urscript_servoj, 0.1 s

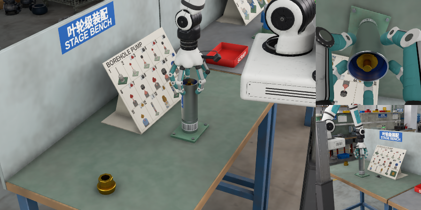R joints 17 25 138 1 17 -56, 387 -97 193, 0 0 -100, 78 62 0, 70, tips 0 -43 146, 41 -13 146, 25 35 146, -26 35 146, -40 -13 146. Torso joints 867. Base. Camera 14 1334 951, 28 -82 -49, -95 -30 -5
servoj([0.2918, 0.4282, 2.4113, 0.0091, 0.3000, -0.9710])
rq_move(142)
set_thumb([0.000, -0.043, 0.146])
set_index([0.041, -0.013, 0.146])
set_middle([0.025, 0.035, 0.146])
set_ring([-0.026, 0.035, 0.146])
set_little([-0.040, -0.013, 0.146])
set_torso([0.867])
set_base([0.000, 0.000, 0.0000])

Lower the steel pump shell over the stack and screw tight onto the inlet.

servoj([0.2932, 0.4283, 2.4097, 0.0102, 0.3034, -1.4267])
rq_move(141)
set_index([0.040, -0.014, 0.146])
set_little([-0.041, -0.013, 0.146])
set_base([0.000, 0.000, 0.0001])
